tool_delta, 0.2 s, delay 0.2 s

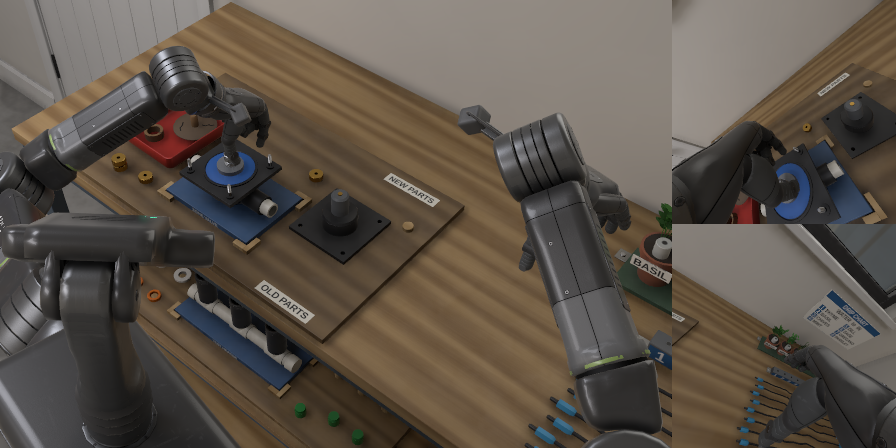R 263 731 675, 0 100 0, 77 0 64, 96, tips 15 -12 123, 21 106 124, 4 106 125, -13 107 122, -28 104 102. L -148 922 1051, 0 100 0, -64 0 -77, 26, tips 15 -19 124, 15 -76 126, 6 -43 72, -10 -41 63, -21 -39 56. Base. Camera 1061, 0 72 69, 100 0 0

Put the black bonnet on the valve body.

R500501500500500500500 L604463511500500500501t500500500i500500500m500500502r500501503l500500503 B500500500
